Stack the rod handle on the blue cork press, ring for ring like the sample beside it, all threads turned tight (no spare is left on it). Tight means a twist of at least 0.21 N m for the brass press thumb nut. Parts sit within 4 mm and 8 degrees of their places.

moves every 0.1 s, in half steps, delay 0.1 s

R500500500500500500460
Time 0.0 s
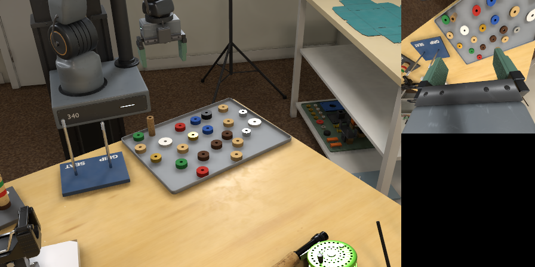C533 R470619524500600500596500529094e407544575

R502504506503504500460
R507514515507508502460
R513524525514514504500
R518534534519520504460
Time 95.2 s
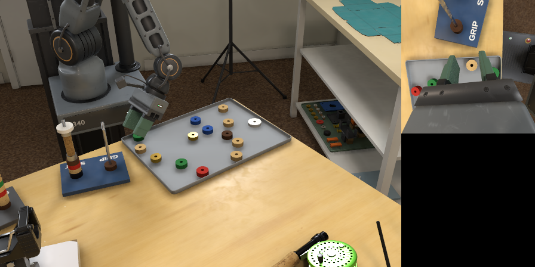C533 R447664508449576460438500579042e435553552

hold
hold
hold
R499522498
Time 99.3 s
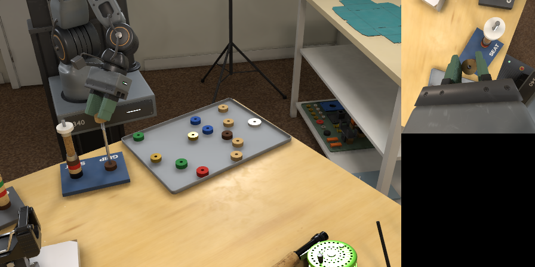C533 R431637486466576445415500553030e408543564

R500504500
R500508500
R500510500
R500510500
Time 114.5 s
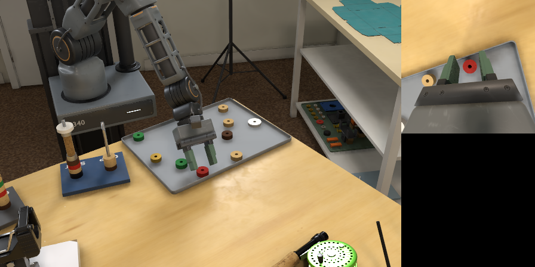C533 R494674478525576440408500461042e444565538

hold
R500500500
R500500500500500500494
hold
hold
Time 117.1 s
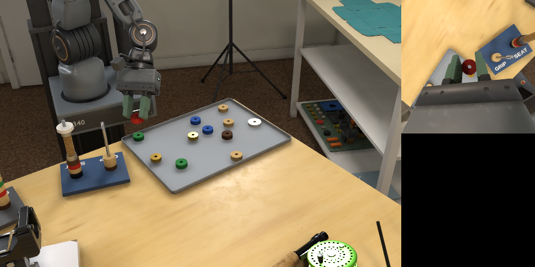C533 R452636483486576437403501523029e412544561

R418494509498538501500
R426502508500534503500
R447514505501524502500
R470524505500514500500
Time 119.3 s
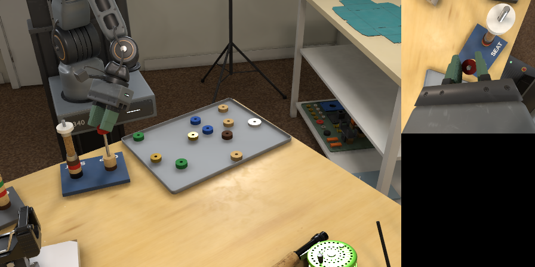C533 R431647486466576445415500553029e412545559

R500574500
R500564500
R500546500
R500530500500500500513
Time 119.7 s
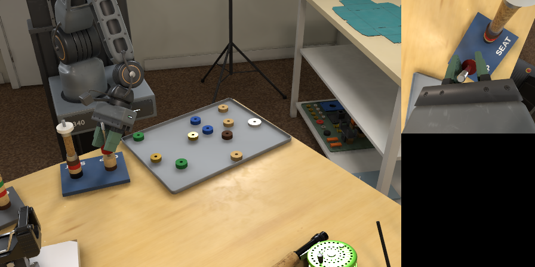C533 R431662486466576445415500553029e421549548

R500514500
hold
R500500500
hold
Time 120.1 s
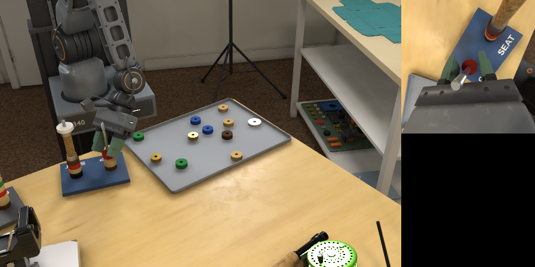C533 R431665486466576445415500553042e423551544

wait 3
R500478500
R500452500
R498424501
R500406500
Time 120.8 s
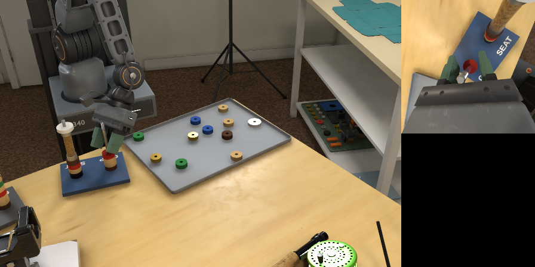C533 R431660486466576445415500553042e420549548

R500396500
R504402502
R528434502500492500500
R558472503500482500500
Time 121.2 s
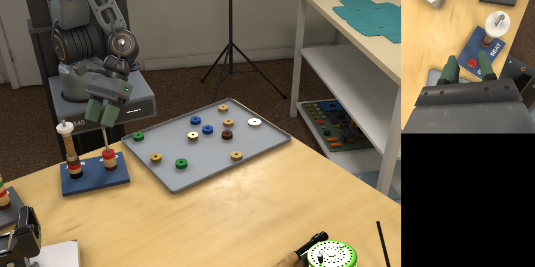C533 R431638486466576445415500553042e409544563

R583506506501472502500
R597528510500468500500
R604536509500466500500
R606538507500466500500
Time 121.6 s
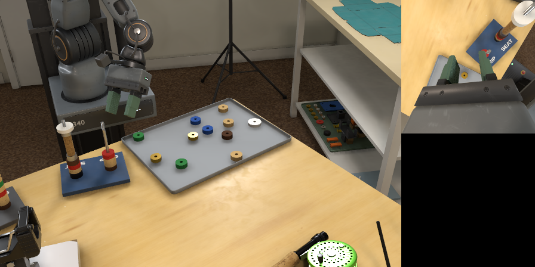C533 R450638487478576439406500534042e415545560

R606536507500466500500
R606536510499466498500
R606536510499466498500
R606538510502466499500
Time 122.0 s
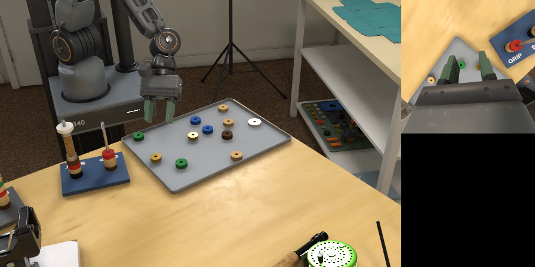C533 R470645489491576436401500513042e424548556

R607538512502466499500
R607536512500466500500
R607536512499464498500
R604536512500464497500
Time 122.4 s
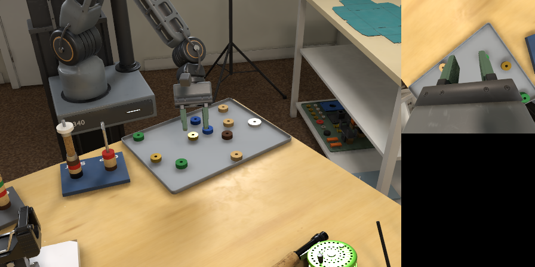C533 R493653491507576436401499488042e437554553

R598538511502468499500
R587542510500472500500
R558544506500480500500
R525540502
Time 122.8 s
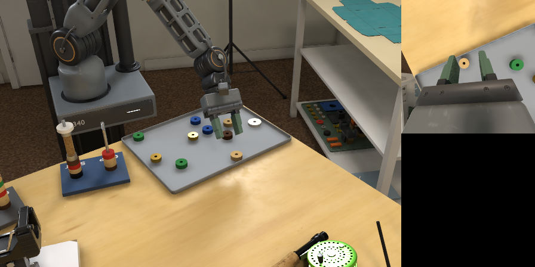C533 R514661494522576439406500465042e448563550

R506526500
hold
hold
hold
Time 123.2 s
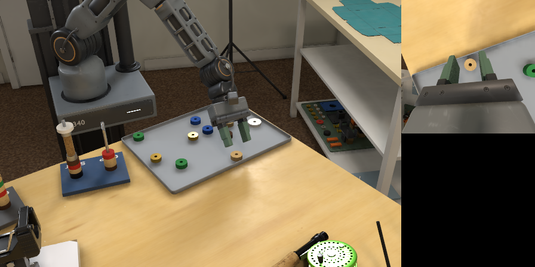C533 R517667494525576440408500462042e452566549

R502522499
R502544499
R502548499
R502538499
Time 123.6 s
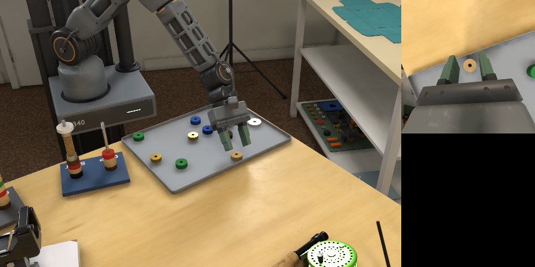C533 R517672494524577440408500462042e454569548

R500522500
hold
R500498500499498498500
R500498500499498498494
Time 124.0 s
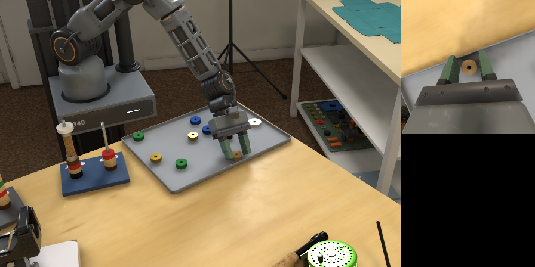C533 R517677494524577440408500462042e457572547

R500500500500500500500
hold
hold
R500500500500500500494
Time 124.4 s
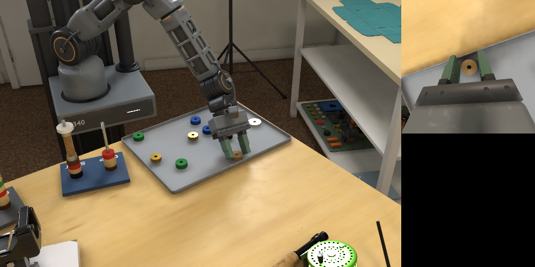C533 R517677494525576440408500461036e457572547

hold
R500500500500500500494
hold
R500500500500500500494
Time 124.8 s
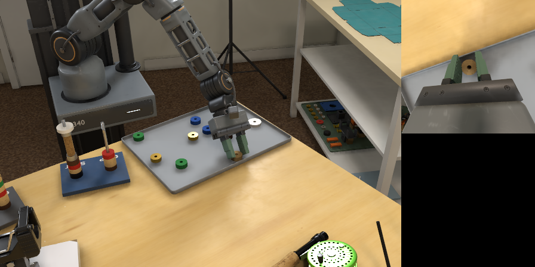C533 R517677494525576440408500461029e457572547

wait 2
R494478500500502500500
R485456497500504500500
R458440496500512500500
R433436491500522500500
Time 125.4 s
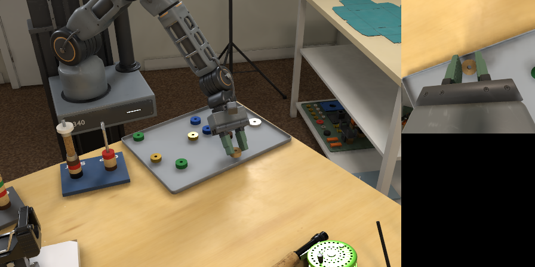C533 R516672494524576440407500462029e454569548

R416434490500528500500
R409438488501530502500
R407440489501530502500
R407440489500530500500
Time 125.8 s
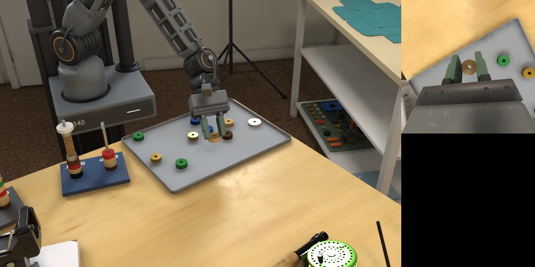C533 R500658492513576437402500480029e442558551

R406438491500530500500
R406440491501530502500
R404442489501530502500
R403444490500532500500
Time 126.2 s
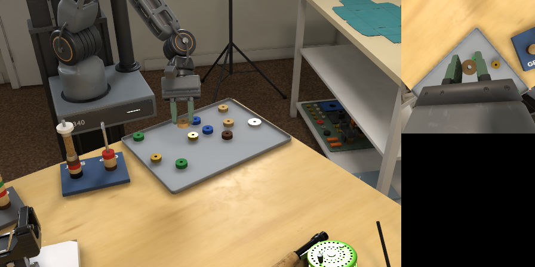C533 R480645490500576435400501501029e427549556

R400454490498534501500
R394464490500534503500
R390478488501536502500
R389488489500536500500
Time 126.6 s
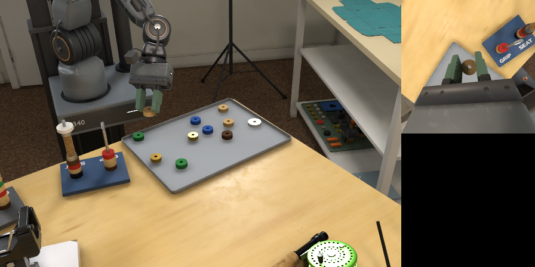C533 R458635488484576437403500525029e414544562

R393498491498534501500
R401506492500532503500
R431516493501524502500
R462524495500514500500
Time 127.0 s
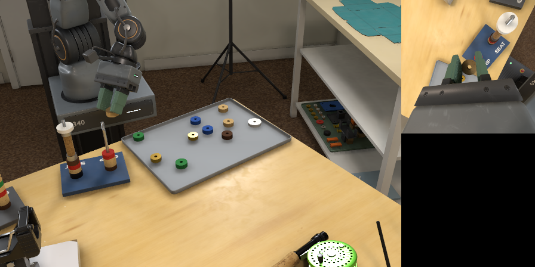C533 R436634486469576443412500548029e407543565

R486518499
hold
R498500501
hold
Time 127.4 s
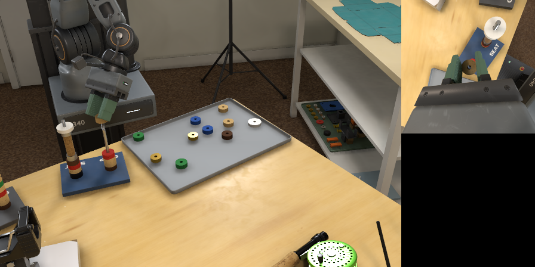C533 R431637486466576445415500553029e408543564

hold
R500504497
R500508497
R499510498
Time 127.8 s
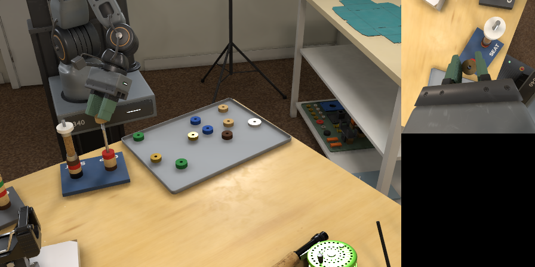C533 R431637486466576445415500553029e408543564

R498510501
R500510500
R500508500
R500506500
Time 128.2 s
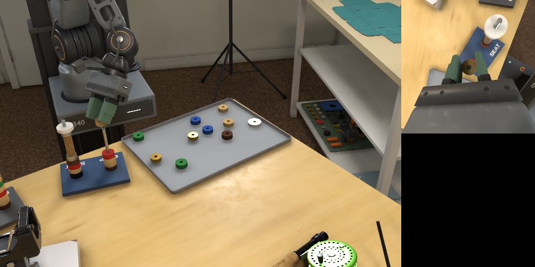C533 R431640485466576445415500553029e409544562

R500502500
hold
hold
R500518500
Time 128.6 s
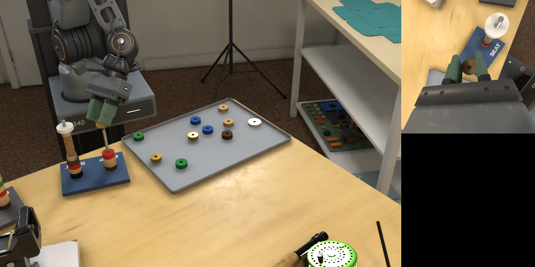C533 R431640486466576445415500553029e410544562

R500538500
R502558499
R500568500
R500566500
